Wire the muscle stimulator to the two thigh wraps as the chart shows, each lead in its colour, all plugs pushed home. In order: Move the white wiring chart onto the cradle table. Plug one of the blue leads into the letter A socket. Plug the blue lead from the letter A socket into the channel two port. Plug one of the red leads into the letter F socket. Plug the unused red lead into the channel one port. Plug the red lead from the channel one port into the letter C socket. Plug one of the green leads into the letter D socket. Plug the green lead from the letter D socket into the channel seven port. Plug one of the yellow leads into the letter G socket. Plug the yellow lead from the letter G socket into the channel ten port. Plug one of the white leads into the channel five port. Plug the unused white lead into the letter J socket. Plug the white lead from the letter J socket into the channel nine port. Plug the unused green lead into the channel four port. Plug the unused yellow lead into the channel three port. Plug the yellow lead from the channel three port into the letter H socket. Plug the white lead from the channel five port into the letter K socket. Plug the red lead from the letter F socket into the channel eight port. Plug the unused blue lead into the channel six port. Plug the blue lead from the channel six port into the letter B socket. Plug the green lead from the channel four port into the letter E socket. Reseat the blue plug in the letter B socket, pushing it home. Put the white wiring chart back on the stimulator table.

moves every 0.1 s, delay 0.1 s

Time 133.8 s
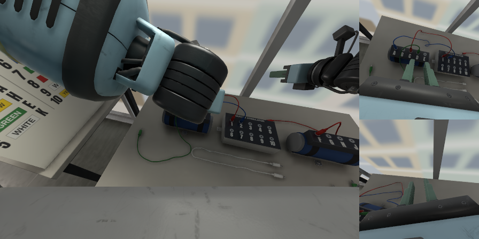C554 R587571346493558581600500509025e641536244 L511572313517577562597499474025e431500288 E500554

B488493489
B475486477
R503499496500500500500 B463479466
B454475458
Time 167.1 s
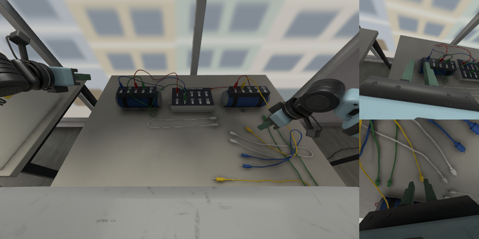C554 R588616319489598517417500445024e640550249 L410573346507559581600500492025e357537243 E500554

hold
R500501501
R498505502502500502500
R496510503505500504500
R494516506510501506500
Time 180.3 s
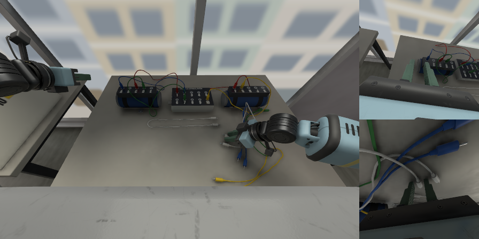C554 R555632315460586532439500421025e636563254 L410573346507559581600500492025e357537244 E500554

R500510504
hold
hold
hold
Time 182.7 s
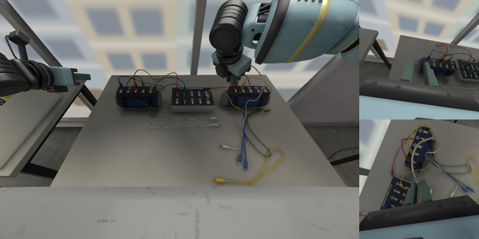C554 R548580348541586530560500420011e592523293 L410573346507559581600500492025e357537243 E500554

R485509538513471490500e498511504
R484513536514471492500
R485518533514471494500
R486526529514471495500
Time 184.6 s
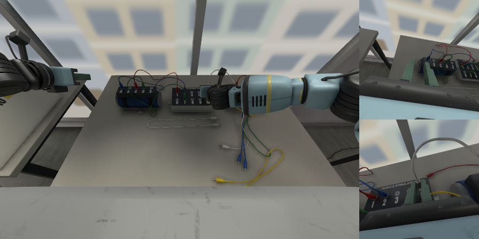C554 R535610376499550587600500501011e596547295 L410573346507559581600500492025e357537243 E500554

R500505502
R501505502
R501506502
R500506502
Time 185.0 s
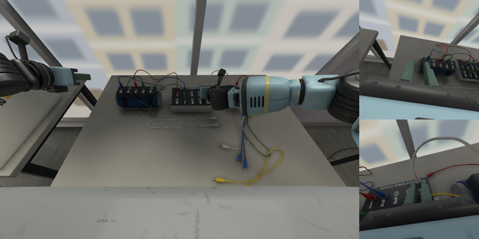C554 R535612377499550587600500501011e595548295 L410573346507559581600500492025e357537243 E500554

R499505501
R499504501e498500501
R500505501e498500501
R500505500
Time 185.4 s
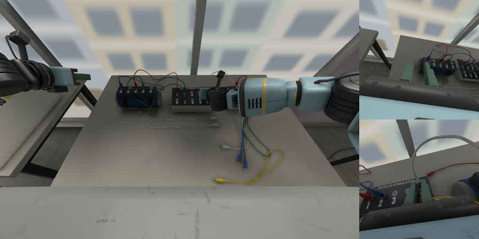C554 R535614377499550587600500501011e594549296 L410573346507559581600500492025e357537243 E500554

R500508500
R500511500
R500513500500500501500
R500515500
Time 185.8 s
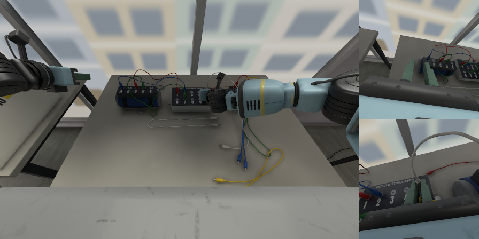C554 R535616377499549587600500501011e594550296 L410572346507559581600500492025e357537243 E500554

R500517501
R500518501
R500519500
hold
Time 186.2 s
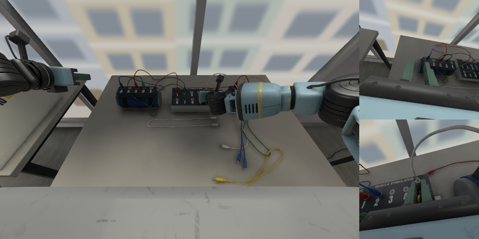C554 R535617378499547589600501501011e594553297 L410572346507558581600500492025e357537244 E500554

hold
hold
hold
R500508500
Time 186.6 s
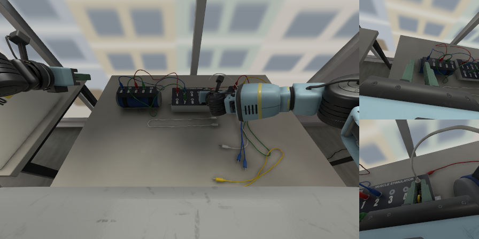C554 R535617378499546589600501500011e594553297 L410573346507559581600500492025e357537244 E500554

R500500500496500500500
R500498500
R500497500499500500500
hold
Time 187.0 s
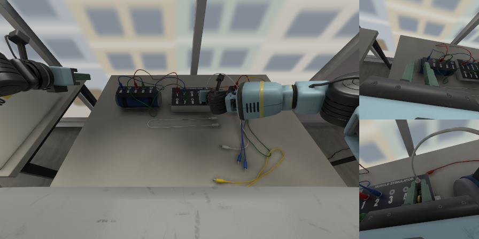C554 R535617377499549587600500500011e594552295 L410572345507559581600500492025e357537243 E500554

hold
hold
R500500500
R500502500500500500500
R500503500
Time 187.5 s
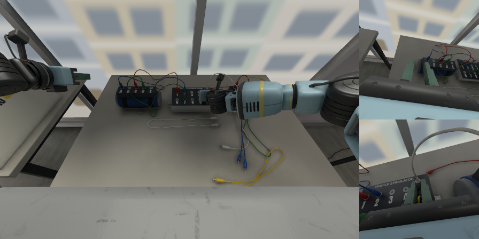C554 R535617377499549587600501501011e594552295 L410572346507559581600500492025e357537243 E500554

R500505500
R500507500
R500509500
hold
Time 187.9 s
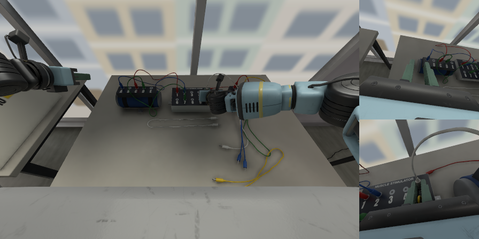C554 R535617377499548588600501500011e594552296 L410572346507559581600500492025e357537243 E500554

hold
hold
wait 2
R500510500498499500510
hold
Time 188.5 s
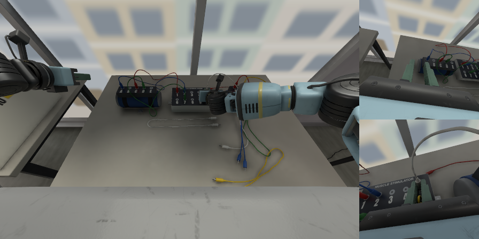C554 R535617377499547588600500500011e594553296 L410572346507559581600500492025e357537243 E500554

R500507501498500500500
hold
R501502496
R501494488500500500500
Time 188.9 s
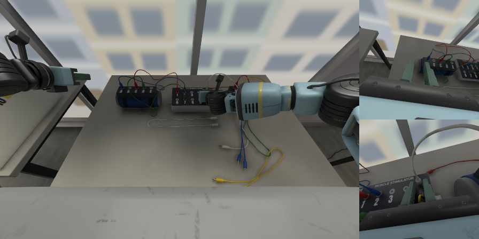C554 R535618377499548588600500501021e594553296 L411572346507559581600500492025e357537243 E500554

R502479477501500500503e513484495
R503464469e520474491
R506454470499500500500e522468488
R509446480497499500500
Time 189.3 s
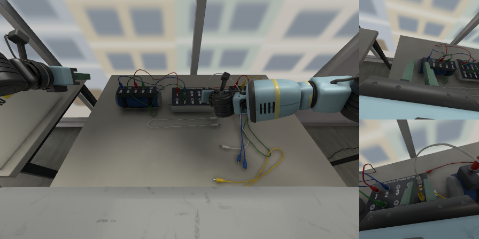C554 R536606367499548588600501501024e600547293 L410572346507559581600500492025e357537243 E500554

R516443487496498500500
R525447488496498499500
R536457485496498499500
R548469482495497500500e542483456
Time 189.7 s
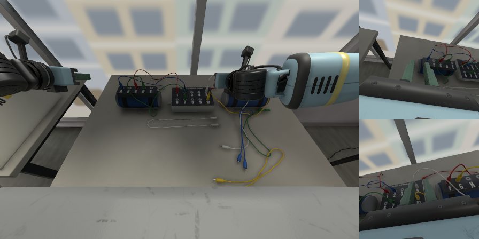C554 R545583360497552586600500504024e611531284 L410573346507559581600500492025e357537243 E500554

R556482480495497500500e545494449
R558490480496498500500e543504446
R555496481497498500500
R549498483497498500500e530520452
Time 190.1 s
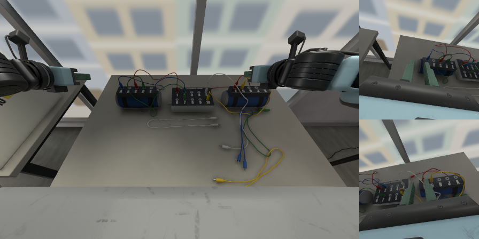C554 R566575353494557582600500507024e630528263 L410573346507559581600500492025e356537243 E500554

R538499486e521519462
R525499491e511513477
R513499496499500499500
R505500499
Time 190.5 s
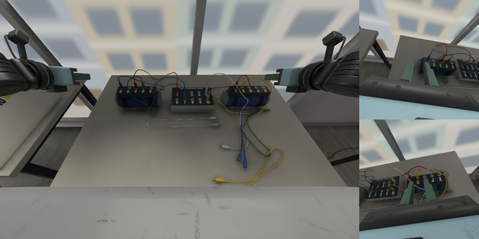C554 R584574347492558581600501509024e640536246 L410572346507559581600500492025e356537243 E500554

hold
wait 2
B500499499
B501495496
B502489492
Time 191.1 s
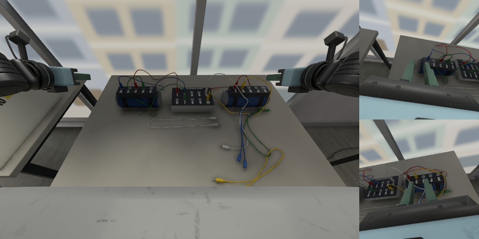C554 R584574346493559580600500509024e640536245 L411573346507559581600500492025e357537243 E500554

B502483488
B503478484
B503474481
B503471478
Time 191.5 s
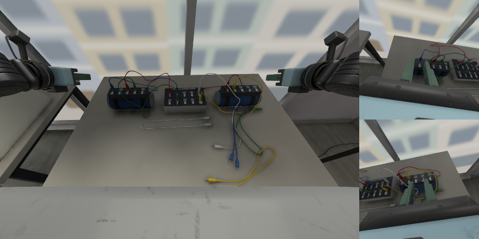C554 R585574346493559580600500509024e642536245 L411573346507559581600499492025e359537244 E500554

B504468476
B504466475
B504464474
B504464473
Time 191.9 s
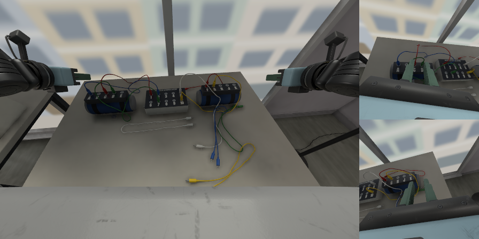C554 R584574346493559580600500509024e640536245 L411573346507559581600500492025e357537243 E500554

B504465474
R500500500 B504468476
B504470478
B503473479
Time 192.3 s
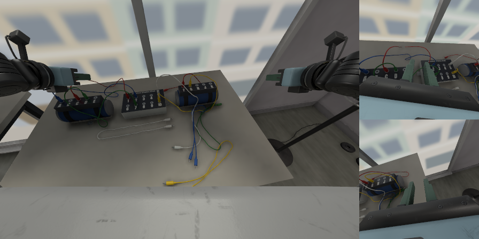C554 R584574346493559580600500509024e640536245 L410573346507559581600500492025e356537243 E500554

B503477482
B502482486
B502487491
B501493495
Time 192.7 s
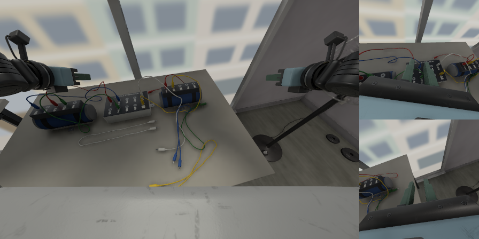C554 R584574346493559580600500509024e640536245 L410572346507559581600500492025e356537243 E500554

hold
hold
L505504497498496500500
L513508493494491500500
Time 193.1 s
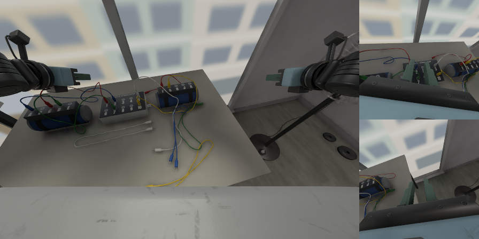C554 R584574346493559580600500509024e640536246 L410573346507559581600500492025e357537243 E500554

L523513489489483500500
L528517486485476499500
L529518484483471497500
L527517483482469495500e539479550
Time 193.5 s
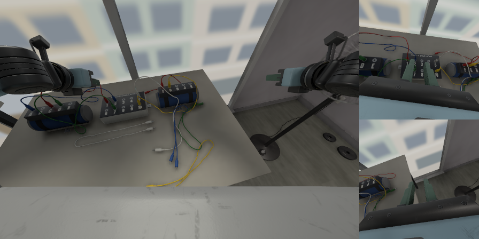C554 R584574346493559580600500509024e640536246 L419578341489570570599499516025e364531257 E500554

L526517483483470492500e538483541
L526516483484470490500
L527516484484469488500
L527516485486469487500
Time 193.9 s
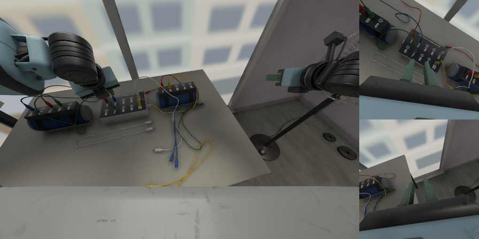C554 R584574347493559580600500509024e640536246 L431585334472587540581499559025e379524276 E500554

L527517485488469486500
L526519486489469484500e511512512
L526522488491470482500e504514507
L525524489494470482500e498518503
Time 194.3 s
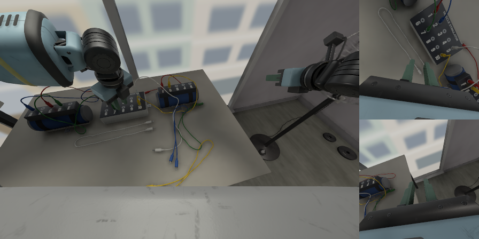C554 R584574346493559580600500509024e640536246 L443593327480597510545500590025e388528284 E500554

L522529491496469482500e492522499
L518533494498470482500e489524496
L514533497500474483500e487523493
L509531499501479486500
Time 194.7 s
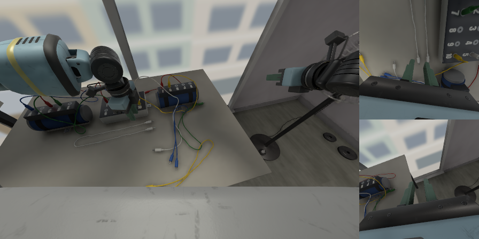C554 R584574346493559580600500509024e640536245 L453605323505600500499500600025e385537284 E500554

L505524500501485490500
L503515500501491494500
L502507499
hold
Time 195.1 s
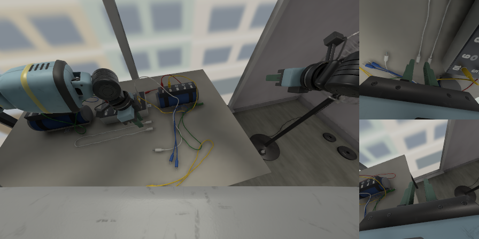C554 R585574346493559580600500509024e640536246 L456616323520598505475501597025e381545281 E500554

L500500500
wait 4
L501500501500499500500
hold
hold
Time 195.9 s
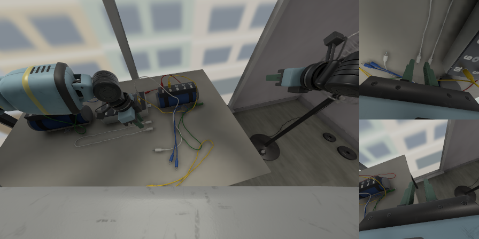C554 R584574346493559580600500509024e640536246 L456617323520598505475500597025e381545281 E500554

hold
L503506501502500496500
L506513502503499490500
L509521502504498483500
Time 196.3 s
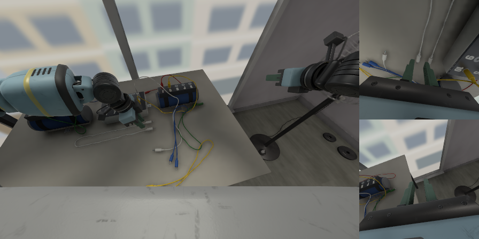C554 R584574346493559580600500509024e640536246 L457619324524597507474500597025e381546281 E500554

L512525503506498479500
L510524503505498484500e491520489
L507520503503499491500e499512497
L505515501
